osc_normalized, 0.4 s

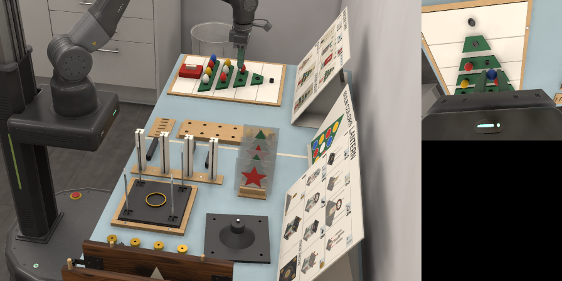R 570 307 103, 0 -1 -100, 0 -100 1, 23. Base. Camera 760 -1529 1041, -13 81 -57, 98 17 2

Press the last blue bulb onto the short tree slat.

[0.013, 0.071, -0.117, 0.000, 0.000, 0.000, 1.00, 0.000, 0.000, 0.000]
